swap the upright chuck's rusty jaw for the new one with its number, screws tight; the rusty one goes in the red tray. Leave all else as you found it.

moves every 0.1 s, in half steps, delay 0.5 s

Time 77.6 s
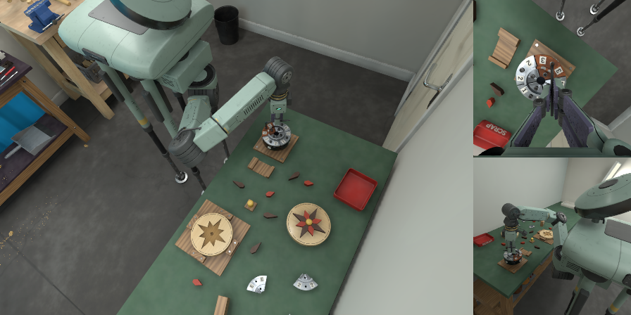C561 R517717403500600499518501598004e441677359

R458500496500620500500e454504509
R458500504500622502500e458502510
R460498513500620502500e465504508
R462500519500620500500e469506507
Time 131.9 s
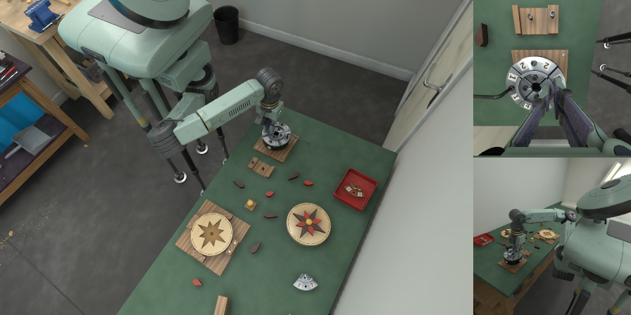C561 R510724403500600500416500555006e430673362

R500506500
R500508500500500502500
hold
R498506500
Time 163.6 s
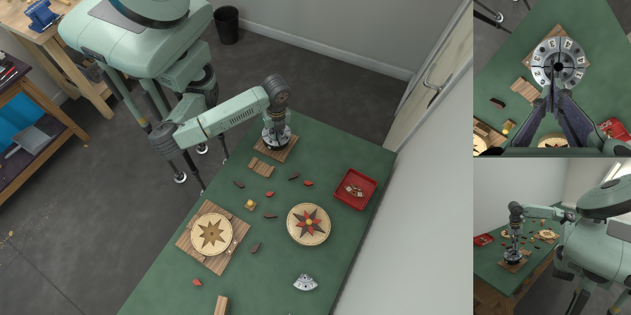C561 R513718389501600500600499503004e426674363

R481502545502612500500e496498501
R490500547501608502500e509496496
R500500548501610502500e522492495
R509502548502608500500e531494493
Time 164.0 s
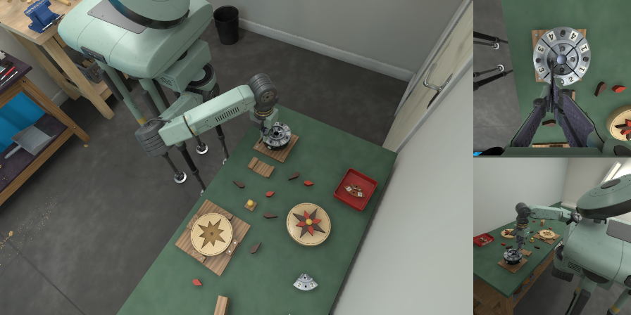C561 R503718393500600500569499428004e418673365

R518502544502606500500e538494489
R527502540502608500500e543486492
R533500533502610500500e552494490
R541500527502614499500e565520477
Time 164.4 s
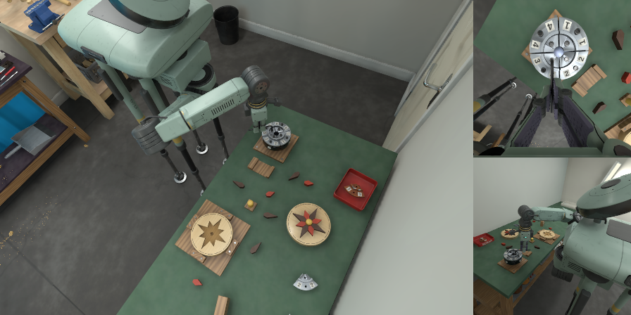C561 R500718402500600499496499400004e419671366

R545500517502614499500e570526476
R551500509502620499500e564520483
R552500499500620498500e547502495
R548502491499612498500e529492501
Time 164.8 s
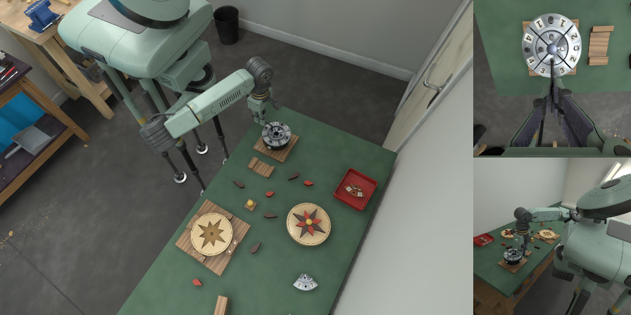C561 R504718411499600499427499431004e429669365

R534500486499590496500e508480510
R524498487499564496500
R512494493500532498500
R500492500500498500500
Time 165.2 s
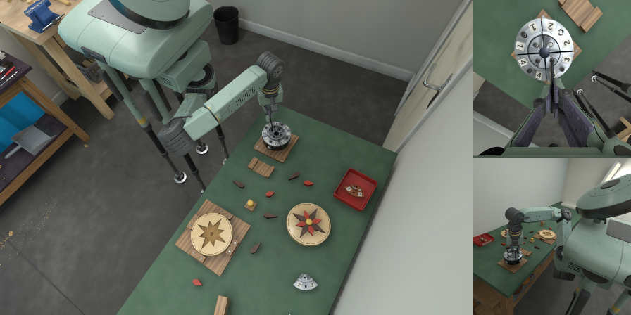C561 R513718414499600500400499507004e443671362

R487492509500462500500
R472496514500430500500
R459498515500400500500
R451500508500386500500
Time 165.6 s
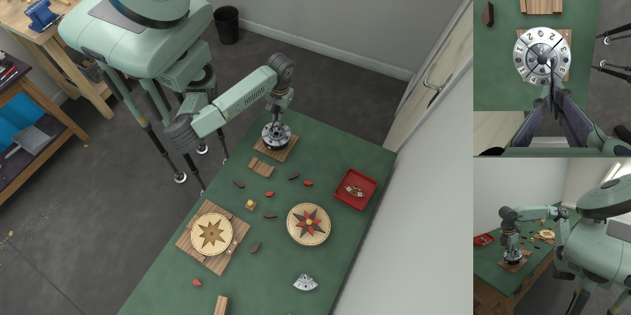C561 R520718411500600500420500561004e444667364

R449500498500380500500e479552478
R452500486500382502500e475546484
R454500478498384501500e468540488
R462502470500384502500e475554484
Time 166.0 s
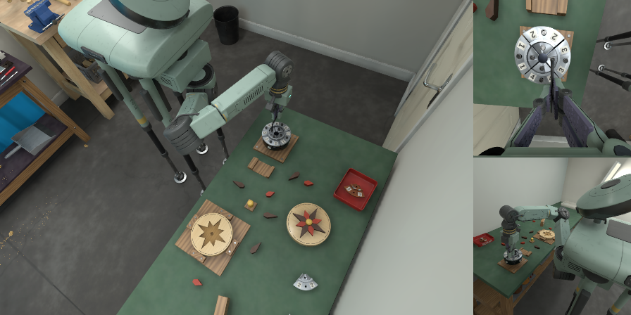C561 R516717413500600500405500531004e444674360

R468500463500386502500e474548487
R480500458500390500500e475542492
R486500455498390500500e469524499
R495500453498390500500e468510502
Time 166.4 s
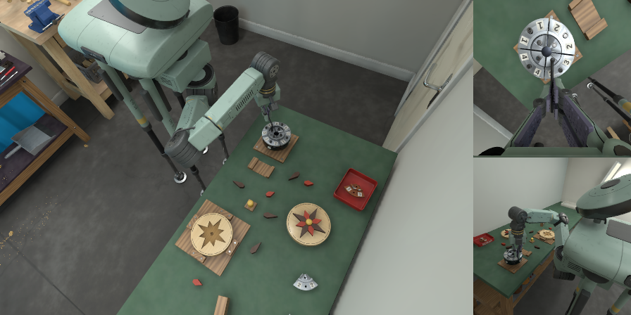C561 R506717412501600500414501449004e439685356

R506500452498388500500e469492507
R515500456500390500500e464466514
R523500458498388500500e468448519
R532498463498386500500e482450516
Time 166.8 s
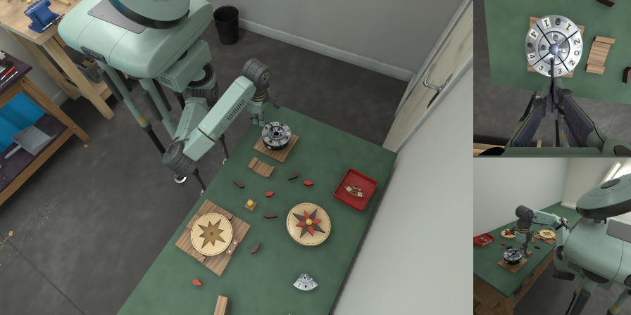C561 R500717404500600501477501403004e434694355

R538500470499382498500e505462512
R545500478500384498500e519474505
R549498487499382498500e532474504
R550498498498382500500e546488497
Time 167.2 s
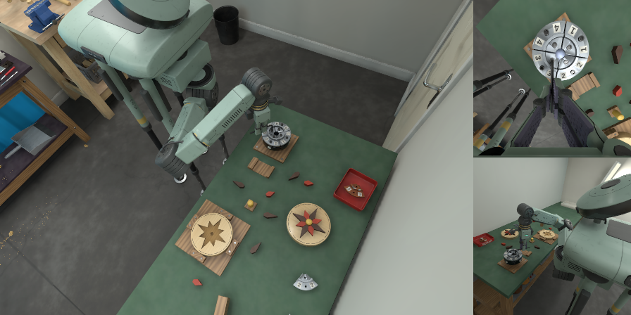C561 R502717395500600501553501415004e427689357

R549500510498380500500e553496495
R547502520500380500500e552494497
R542500529500378498500e552500497
R535498540500378498500e554506497
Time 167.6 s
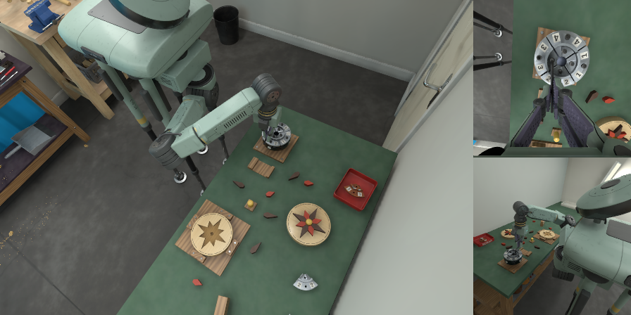C561 R510717389500600501598500482004e430682358

R525500541500388500500e549512496
R515500539498408500500e528492503
R506500526500438498500e511488505
R501502513500470500500
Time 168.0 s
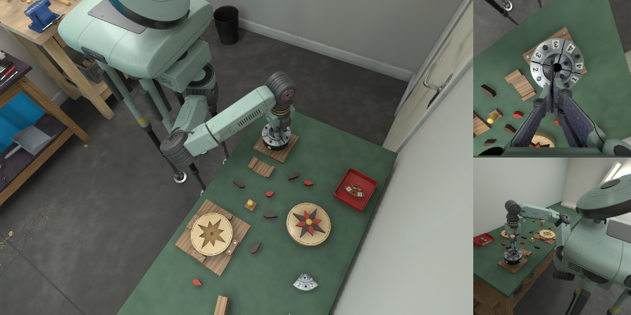C561 R520717392499600500578500563004e442681358

R501504502
R500506500500500500500
R500504500
R500504500
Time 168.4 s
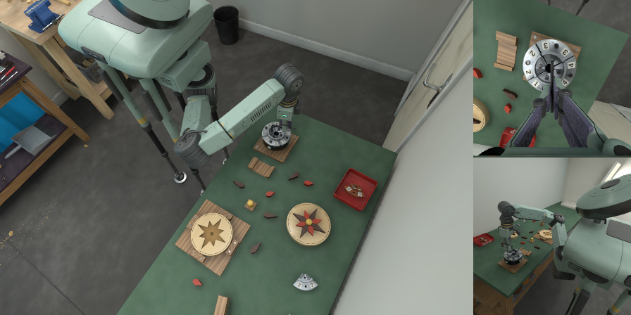C561 R525717400500600499516501599004e449680358

R500504500
R500504500
hold
hold
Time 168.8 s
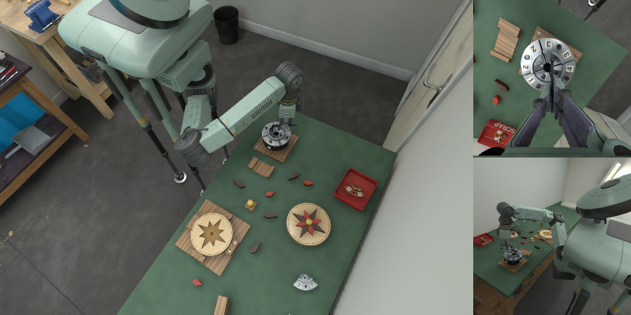C561 R525718400500600500509500600004e449681358

R499500489500526500500
R496500476500556500500
R486500464500588498500
R477500459500606500500e437456519
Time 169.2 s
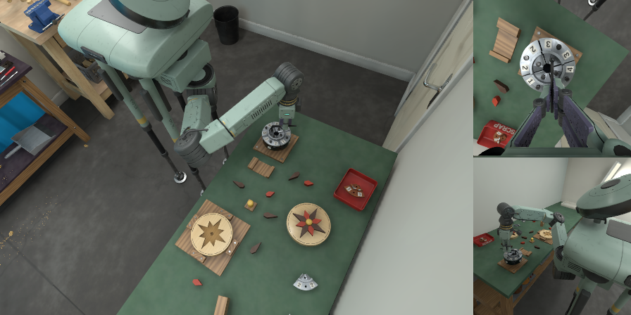C561 R525718400500600500509500600004e449681358

R467500461500616500500e440472516
R460500469498618501500e441482514
R454500478500620502500e442494510
R449500489500618502500e446496511
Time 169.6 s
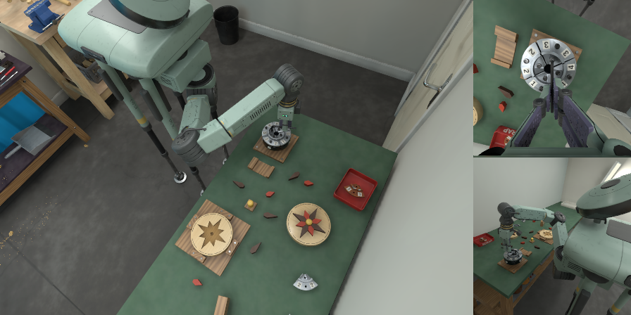C561 R524718397500600500535500594004e443678359

R449500500500618502500e448500510
R450502512501618502500e453498513
R453502521501616502500e460498513
R462500530501612502500e471498509
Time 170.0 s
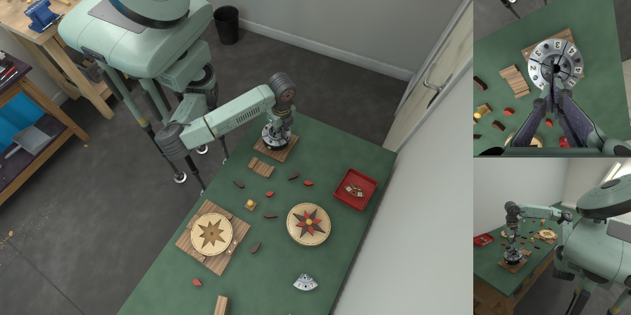C561 R517718390501600500593499537004e431674362

R468500535501612502500e480496507
R477500542501608502500e491498502
R484500546501610502500e502494500
R494502548502610500500e512498495
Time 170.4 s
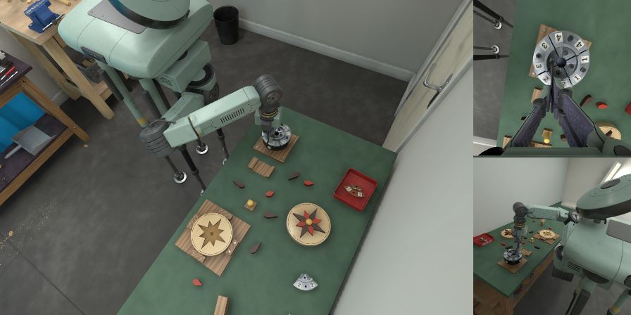C561 R506719390501600500589499454004e420674364

R503500546504608501500e525498492
R514500545504608501500e533492492
R520500542504608501500e540488496
R530502538502612499500e541482500
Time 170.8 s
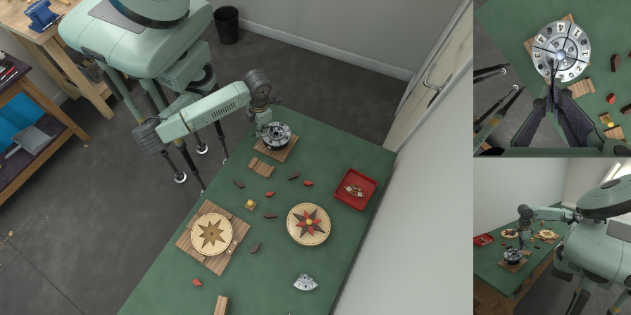C561 R500719398500600499529499404004e418672366

R535502532502612499500e554500489
R543500525502614499500e575526473
R548500516502616499500e577536472
R550500504502616499500e561518486
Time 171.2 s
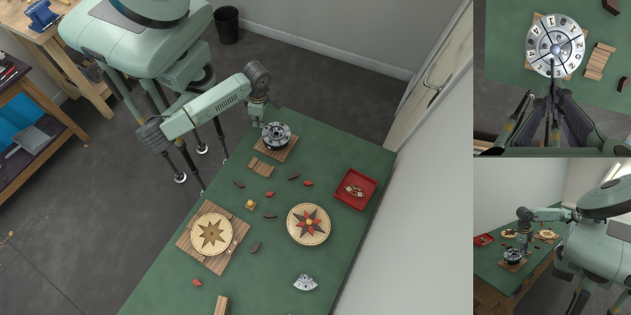C561 R501718407499600500453499412004e424670365

R549502496500614498500e538492503
R540500489500594498500e513472514
R528500488500572498500e506482510
R514496493500538498500e503496503
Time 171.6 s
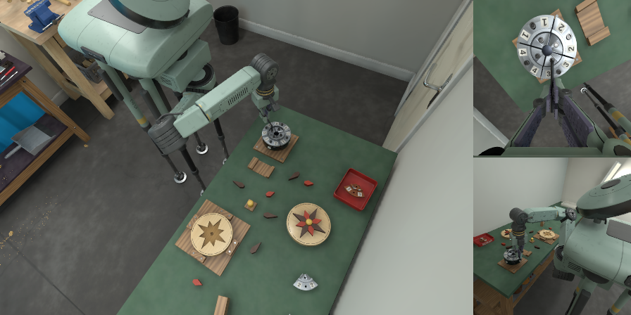C561 R509719414500600500404499473004e438672362

R502492499500506498500e502504499
R488490507500468498500e502518490
R474494512500436500500e505538481
R460498511500406500500e507560473
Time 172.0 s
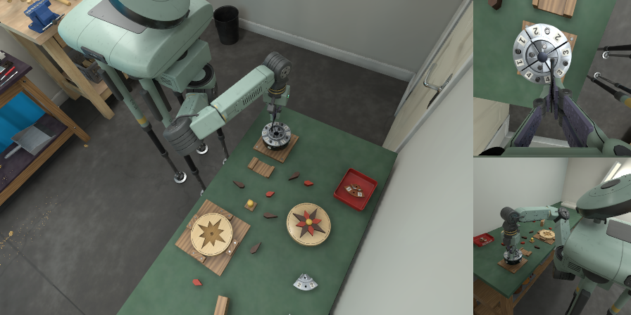C561 R518719413499600501411499545004e444669363

R451500504500388500500e496562474
R450500496500384500500e480546483
R452502486498384500500e466534489
R456500477498386500500e467536492
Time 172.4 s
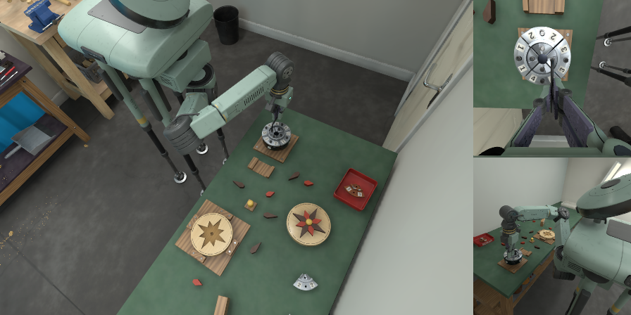C561 R518717413501600501409500541004e444673361

R463500468500384500500e471544491
R470500462500386502500e478548488
R480500458498388500500e482544491
R488502456498390500500e474526498
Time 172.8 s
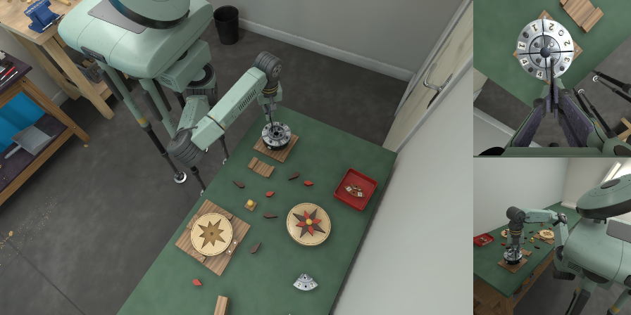C561 R508717413501600501406501465004e440683357

R497500454498390500500e468504504
R505498454498390500500e467482510
R515498456498388500500e468468513
R525500459500390500500e473450518
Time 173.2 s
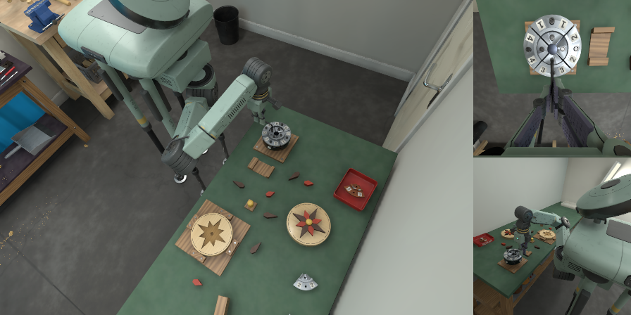C561 R501717406500600501462501408004e435693355

R534502463500388498500e488454516
R540500471499384498500e503460511
R546498481499382498500e518462509
R549498492499380498500e534474502
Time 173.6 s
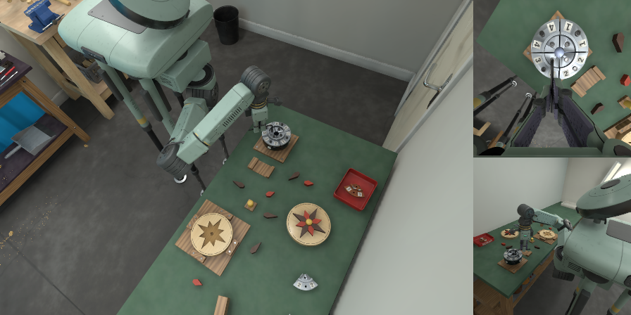C561 R501717397500600501539501408004e428691356

R551500500500378498500e549496494
R549502510500380498500e553498495
R546500522499378498500e559504494
R541498533499378498500e554496499
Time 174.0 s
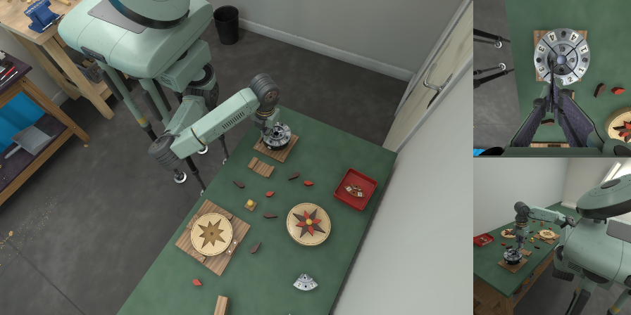C561 R508717390500600501593501464004e428682359

R533500539500380498500e552504499
R524500543500384500500e541494502
R513500540499404498500e529498501
R503500530499432498500e521506499
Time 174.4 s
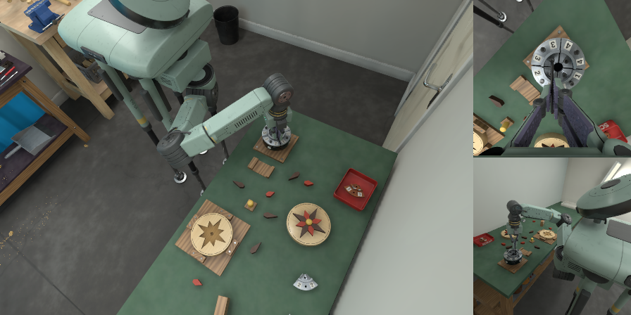C561 R518717390500600501587500549004e439681358

R500502515500464500500e513510497
R501504502
R500504500
R500504500
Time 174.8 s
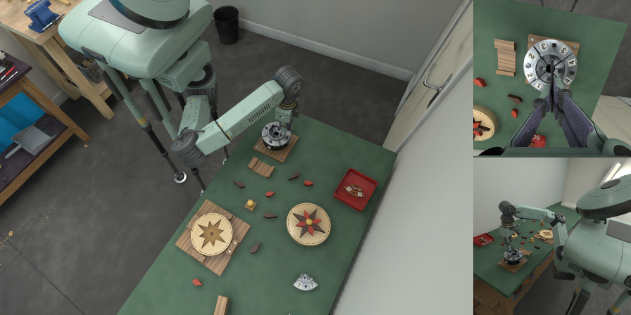C561 R525717399500600500523500597004e448680358

R500504500
R500504500
R500504500
hold
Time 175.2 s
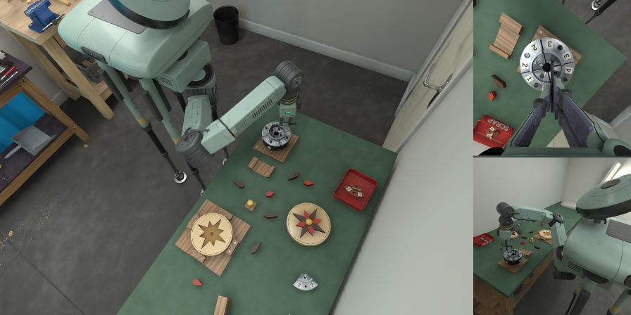C561 R525718401500600500500500600004e450682358

hold
R499500489500526498500
R496500476500556498500
R491500463500588500500
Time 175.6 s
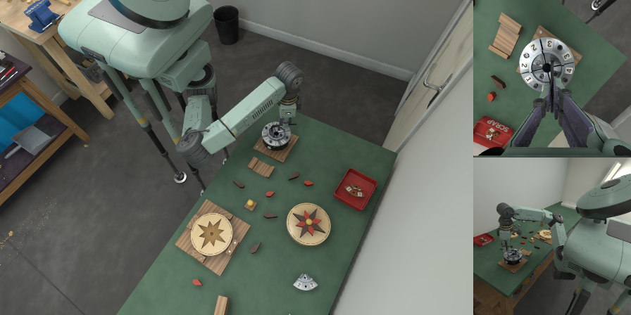C561 R525718401500600500500500600004e450682357

R480500458500608500500e443454521
R469500457500620500500e432452524
R461500466498620500500e439480514
R455500474500620502500e446496509
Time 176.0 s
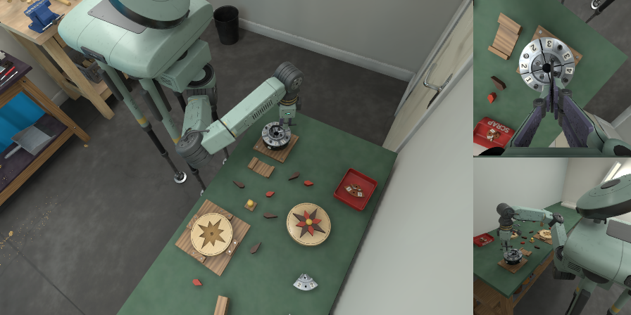C561 R525719400501600500513500599004e447681358

R450500485500620502500e446496511
R447500497500622502500e446496511
R448500510500622502500e446486519
R454500517501616502500e454488517
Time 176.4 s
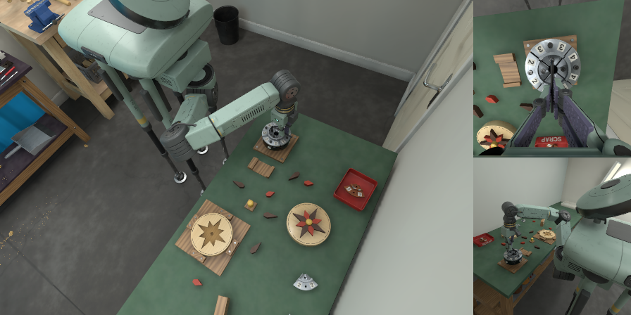C561 R520719392501600500578499562004e434674361

R460500527501614502500e469502507
R467500535501614502500e480512497
R473502541504612501500e488510499
R483502545504610501500e495496503
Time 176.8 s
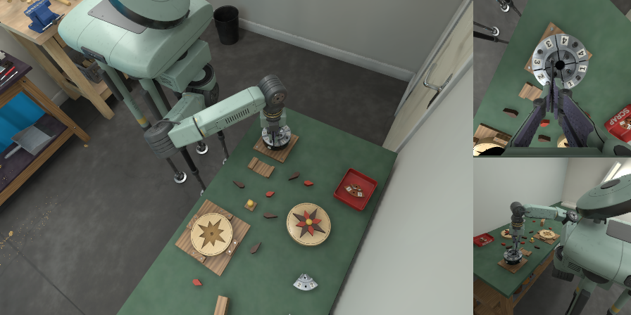C561 R510719389501600499598499479004e422673364

R492502548502610500500e509494498
R500500548502610500500e524496494
R511500546502610500500e536498488
R520500544502612500500e539486493
